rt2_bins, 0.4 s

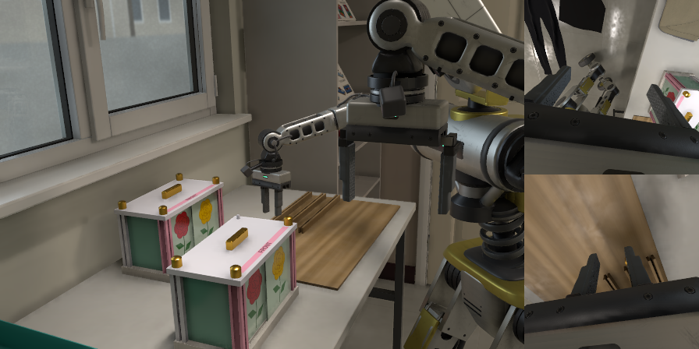R 320 -531 103, 2 3 -100, 54 -84 -1, 37. L 379 301 413, 0 0 -100, 71 -71 0, 110. Base. Camera 686 859 626, -23 -93 -28, -97 25 -4

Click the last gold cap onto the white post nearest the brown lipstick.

0 103 92 94 123 132 122 169 128 128 128 128 128 128 0 128 128 128
